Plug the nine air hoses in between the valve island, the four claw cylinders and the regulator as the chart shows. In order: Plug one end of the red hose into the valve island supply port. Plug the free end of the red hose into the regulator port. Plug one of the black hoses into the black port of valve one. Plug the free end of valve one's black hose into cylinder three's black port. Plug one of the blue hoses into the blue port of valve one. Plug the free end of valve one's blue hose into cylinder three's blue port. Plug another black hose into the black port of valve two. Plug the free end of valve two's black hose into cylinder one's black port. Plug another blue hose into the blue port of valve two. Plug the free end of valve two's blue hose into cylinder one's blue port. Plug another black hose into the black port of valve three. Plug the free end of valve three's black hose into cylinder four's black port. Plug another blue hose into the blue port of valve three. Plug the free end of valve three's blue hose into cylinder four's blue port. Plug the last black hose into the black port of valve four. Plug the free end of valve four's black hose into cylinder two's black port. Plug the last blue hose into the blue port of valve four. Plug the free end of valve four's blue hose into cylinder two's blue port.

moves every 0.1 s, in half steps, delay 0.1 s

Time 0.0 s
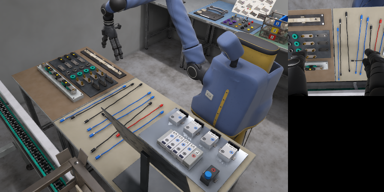C541 R448690582500600500562500422152t500408677i515590678m485590678e540613646

R504496500
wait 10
R502490500e494498502
R502484500e494490502
R504478498e494482502
R504472498e494478502
R504464500e494472502
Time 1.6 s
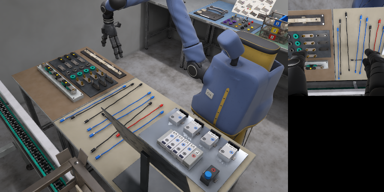C541 R448686582500600500562500422152t500408677i515590678m485590678e540608646

R504458500e494466502
R504454500e496460500
R504450498e496458496
R504446498e496458494
R502450500e496460496
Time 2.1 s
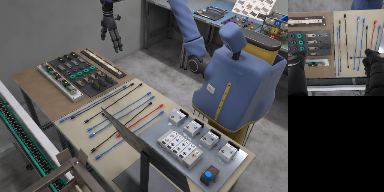C541 R448673582500600500562500422152t500408677i515590678m485590678e540597645

R502456500e494462500
R504456500e494462502
R504456500e494462502
R504456500e494462500
R504458498e494464502
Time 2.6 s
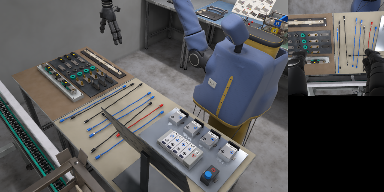C541 R448663582500600500562500422152t500408677i515590678m485590678e540587645

R504458498e494464502
R504458500e494464502
R504456500e494462500
R504456500e494462502
R504454500e494462500
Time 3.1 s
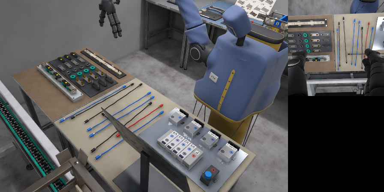C541 R448650582500600500562500422152t500408677i515590678m485590678e540574645

R504456500e494464500
R504458498e494464500
R504458498e494464502
R504458500e492464502
R504458500e492464502
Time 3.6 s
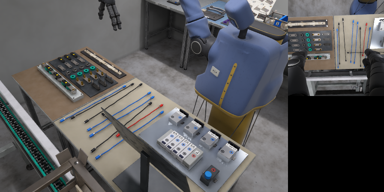C541 R448640582500600500562500422152t500408677i515590678m485590678e541565645

R504456498e494462500
R504456498e494462500
R504456500e494464502
R504458500e494464502
R504456500e494462500
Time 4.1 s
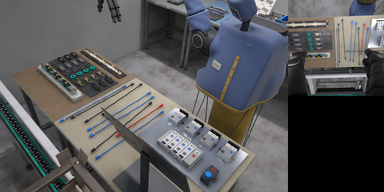C541 R448629582500600500562500422152t500408677i515590678m485590678e540554645

R504454500e494462498
R504456498e494464500
R504460498e492466502
R504460500e492464502
R504458500e494462502
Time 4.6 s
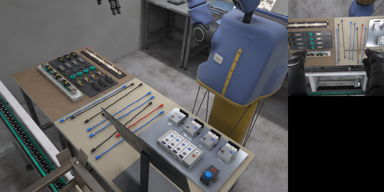C541 R448617582500600500562500422152t500408677i515590678m485590678e540540645

R504454500e494460500
R504452500e494460500
R504454498e494462500
R504456498e494464500
R504458500e494464502
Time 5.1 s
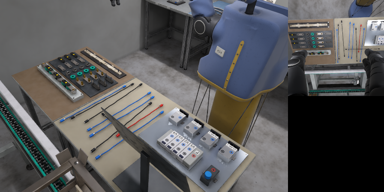C541 R448606582500600500562500422152t500408677i515590678m485590678e540531645

R504456500e494462502
R506456500e492462502
R506458498e492464502
R504462498e492466504
R504466500e490468506
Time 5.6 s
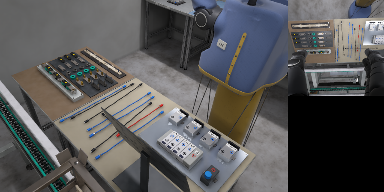C541 R448596582500600500562500422152t500408677i515590678m485590678e540520645

R504472500e490474506
R504478500e492484502
R504486500e494492500
hold
hold
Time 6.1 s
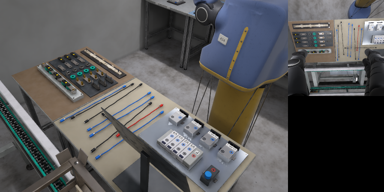C541 R448591582500600500562500422152t500408677i515590678m485590678e540513646

hold
R506490498
R506478498e494486500
R504462500e492470502
R504450500e494460498
R504446500e496458492
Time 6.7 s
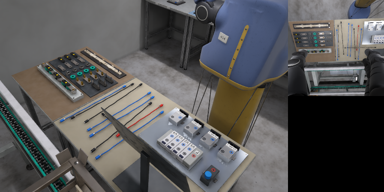C541 R448586582500600500562500422152t500408677i515590678m485590678e540509646

R504450498e496460494
R504456498e492464500
R504466500e490468506
R504478500e488478510
Re490492506
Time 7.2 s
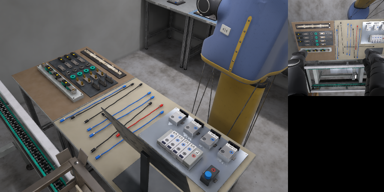C541 R447574582500600500562500422152t500408677i515590678m485590678e540496646

hold
hold
hold
hold
B498500504
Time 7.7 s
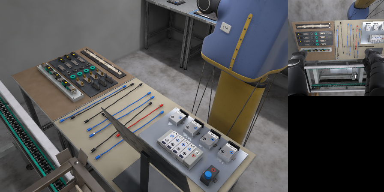C541 R447574582500600500562500422152t500408677i515590678m485590678e540496646

B493501514
B486501527
B479501539
R510494500 B473502551
B468502560
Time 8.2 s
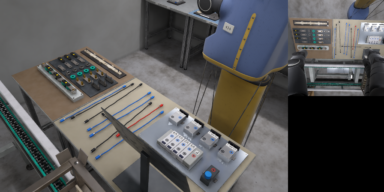C541 R451574570500600500568500427152t500408677i515590678m485590678e539496642

B465502567
B463502572
B462502573
B462502572
B464502568
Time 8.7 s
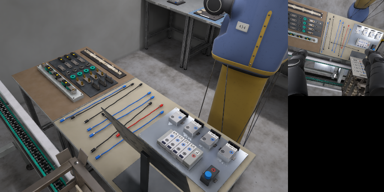C541 R473574528500600500586500449152t500408677i515590678m485590678e536496619

B468502561
B472502553
B478501542
B485501529
B492501516
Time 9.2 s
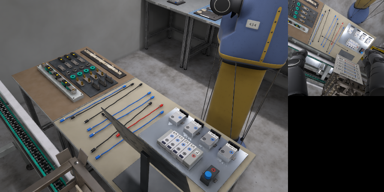C541 R495573503500600500595500467152t500408677i515590678m485590678e539496605

hold
hold
hold
hold
hold
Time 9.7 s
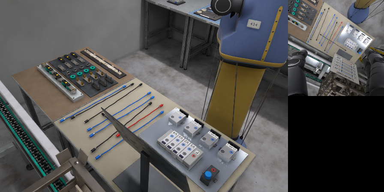C541 R497574501500600500595500469152t500408677i515590678m485590678e539496605

hold
hold
hold
R494524504488500496500t500504500i500496500m500496500e467528545
R486552510476502492500t500512500i500488500m500488500e442552591
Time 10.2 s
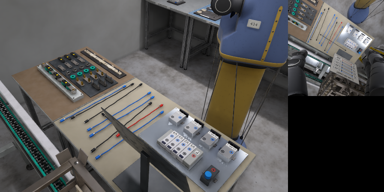C541 R497574501500600499595499469152t500408677i515590678m485590678e537498610

R478570520472502489500e438566605
R474574519470500491500t500510499i500490499m500490499e428582603
R476582516472500491500t500507499i500489499m500489499e412608598
R476588514472500493500t500506500i500489500m500489500
R472594511474502493500t500506500i500488500m500488500
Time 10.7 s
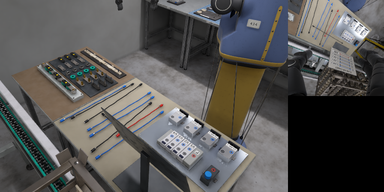C541 R489595504509596474594483470124t500425676i515571678m485571678e517522636

R472594513476502494500t500507500i500487500m500487500
R474594513478502496500t500508500i500488500m500488500
R478588512482502498500t500508500i500488500m500488500
R480584510484502498500t500509500i500488499m500488499e467598543
R480588506484502500500t500509500i500488494m500488494
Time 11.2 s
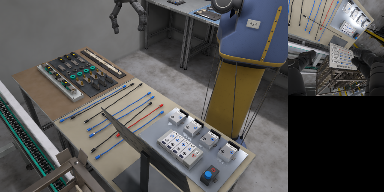C541 R481619507513589456592473473098t500434677i515555678m485555678e503550651

R478596504486504500500t500509500i500488489m500488489
R474600501486506500500t500510500i500487484m500487484
R474602501488506500500t500510499i500489488m500489488
R478600500490508500500t500512492i500490493m500490493
R480600494492510502500t500512486i500490498m500490498
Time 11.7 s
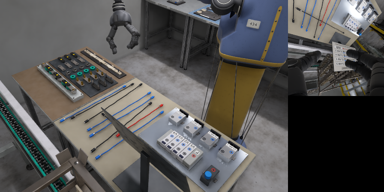C541 R473649506513582444591468474059t500451676i515532661m485532661e497573660

R480600490494510504500t500512484i500495500m500495500
R482600488496512504500t500511489i500495500m500495500
R484600482498514502500t500508495i500496500m500496500
R484598478502514502500t500506499
R487598474506516502500t500505500
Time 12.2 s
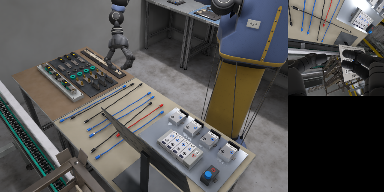C541 R468678501506580440588467466032t500469658i515523660m485523660e491583655

R491598470508518504500t500506500
R491596466512518504500t500505499i500498499m500498499
R493594464514518502500t500502500i500499500m500499500
R495594460518520500500t500503499i500497499m500497499
R495592458522522500500t500508496i500493497m500493497
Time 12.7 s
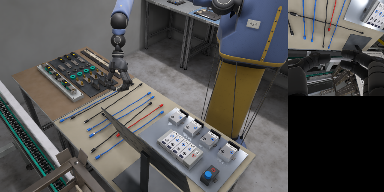C541 R464706492497585448582472449023t500475658i515521660m485521660e481604638

R495588460524520500500t500501501i500501501m500501501
R495584462526518499500
R493582464526518499500
R493582466528518499500e496608386
R493582470530516497500i500501500m500501500e504600380
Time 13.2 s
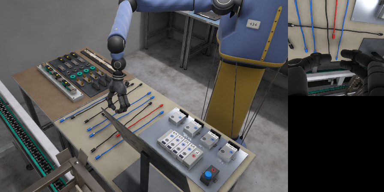C541 R462729482493594466572482433021t500477659i515521660m485521660e477631617

R491582472530514497500e513596376
R488580480528512497500e514572384
R490564490524510496500e512540408
R492540498516506498500e507516436
R496516502
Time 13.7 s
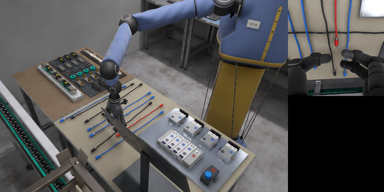C541 R459753474496600492563497422022t500477659i515522660m485522660e479651586

hold
hold
hold
hold
hold
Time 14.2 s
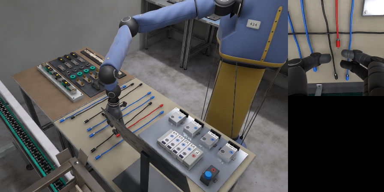C541 R459754475495600494562498422022t500477659i515522660m485522660e479651585

R504494502
hold
hold
hold
R512512508500496500500e500500500
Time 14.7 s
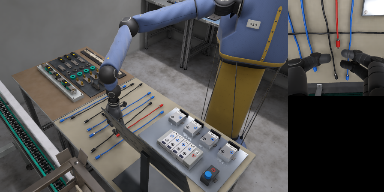C541 R459754475495600494562499422022t500477659i515522660m485522660e479651585

R524530514502492500500e498492500
R532542519502488502500
R534548521500486502500
R526550519500490500500
R516544510500494500500
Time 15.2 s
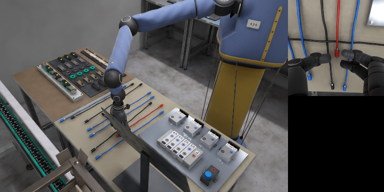C541 R465765479495600495569500428022t500477659i515522660m485522660e479652587

R508536506
R504524500
R502512502
hold
Ri500501503
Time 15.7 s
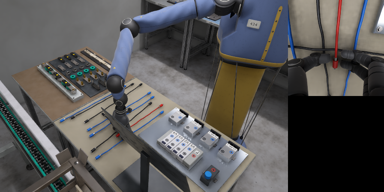C541 R466771479495600495571500429022t500476659i515521658m485522660e480654587

hold
Ri500501504
hold
Ri500502505
Rt500504500i500503504m500496500
